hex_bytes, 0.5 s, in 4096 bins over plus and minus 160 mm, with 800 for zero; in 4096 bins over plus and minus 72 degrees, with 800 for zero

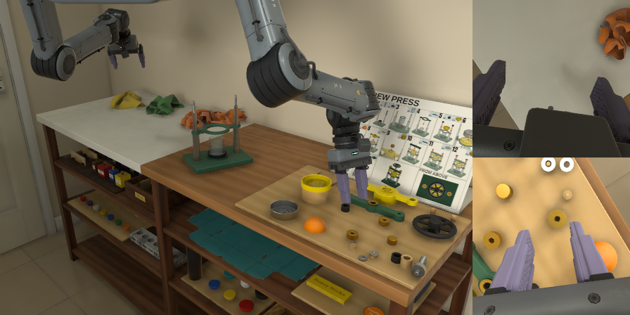R 284 524 948, 13 94 -31, -92 0 -38, 40. L -414 328 1654, -2 83 56, 100 -3 7, 94. Base. Camera 648, -1 40 92, 100 2 0

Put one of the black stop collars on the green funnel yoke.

CC86D9AD58B0933682932800800800800800800000800800800
